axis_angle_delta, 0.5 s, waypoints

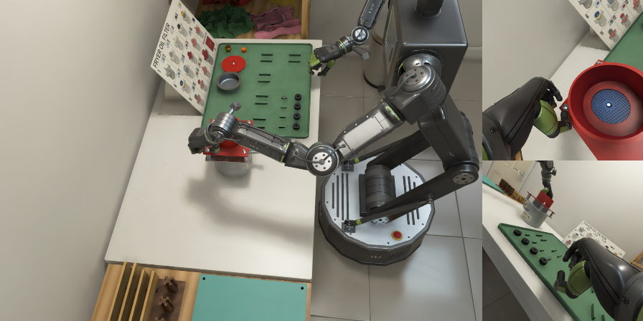R 316 -204 825, 49 29 -82, 71 41 57, 11, tips 17 29 106, 17 66 108, 7 43 74, -9 41 66, -21 39 59. L 661 239 910, -1 0 -100, -94 35 1, 12, tips 18 -28 107, 17 -66 108, 7 -43 74, -10 -41 66, -21 -39 59. Base. Camera 331 1073 2087, 15 -56 -82, -99 -12 -9

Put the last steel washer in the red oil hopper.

right position: 0.0 0.0 0.0; gripper: 1.1; thumb: 0.0 0.0 0.0; index: 0.0 0.0 0.0; middle: 0.0 0.0 0.0; little: 0.0 0.0 0.0
left position: -1.5 -2.5 6.4; rotation: 0.03 0.02 -1.00 4.7; gripper: 1.5; thumb: 0.0 0.2 0.0; index: 0.0 -0.2 0.0; middle: 0.0 0.0 0.0; ring: 0.0 0.0 0.0; little: 0.0 0.0 0.0
base: 0.0 0.0 0.0
